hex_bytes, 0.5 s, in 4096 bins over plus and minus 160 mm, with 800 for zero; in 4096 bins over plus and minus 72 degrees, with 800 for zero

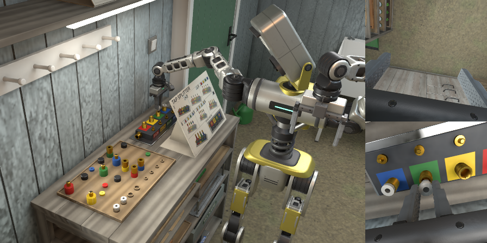R -75 932 1729, 0 100 0, -44 0 -90, 21. L 404 546 884, 0 100 0, 88 0 -47, 110. Base. Camera 1857, 3 51 86, 100 -6 0

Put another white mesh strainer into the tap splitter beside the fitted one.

8047FE8FB800800800D8E800800800800800800000800800800
